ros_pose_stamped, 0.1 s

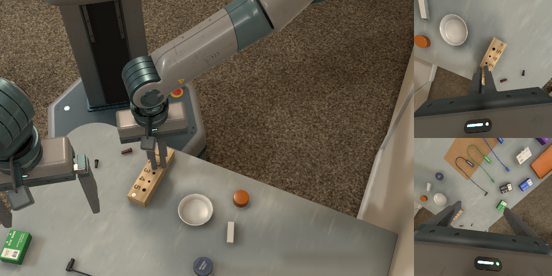R 718 -85 222, 0 0 -100, 0 -100 0, 128. L 542 96 38, 0 0 -100, 0 -100 0, 8. Camera 1120 97 956, -56 10 -82, 18 98 0
right_pose: {position: {x: 0.7180, y: -0.0847, z: 0.2217}, orientation: {x: 1.000, y: 0.000, z: -0.001, w: 0.000}}
right_gripper: {position: 0.1280}
left_pose: {position: {x: 0.5422, y: 0.0959, z: 0.0382}, orientation: {x: 1.000, y: 0.000, z: -0.001, w: 0.001}}
left_gripper: {position: 0.0082}

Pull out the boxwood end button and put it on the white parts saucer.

right_pose: {position: {x: 0.7180, y: -0.0845, z: 0.2217}, orientation: {x: 1.000, y: 0.000, z: -0.001, w: 0.000}}
left_pose: {position: {x: 0.5423, y: 0.0961, z: 0.0471}, orientation: {x: 1.000, y: 0.000, z: 0.000, w: 0.000}}
left_gripper: {position: 0.0000}
